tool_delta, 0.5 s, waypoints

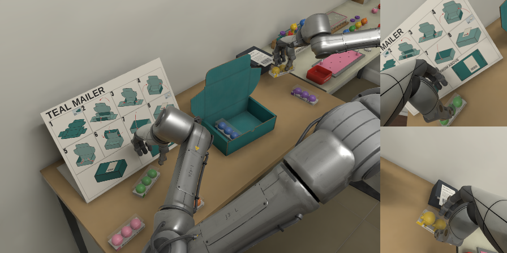R 360 788 1208, 0 100 0, -48 0 87, 31, tips 14 26 134, 24 73 135, 7 73 135, -11 74 131. L -105 802 744, -1 100 0, 69 1 -72, 49, tips 13 -18 134, 25 -83 136, 6 -84 135, -12 -84 131. Base. Camera 916, 0 68 73, 100 0 0

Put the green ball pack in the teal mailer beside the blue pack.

R500500500499500501485t500511498i500494498m500498500r500498500 L469495507500499467499t500500500i500500500m500500500r500500500 B500500500
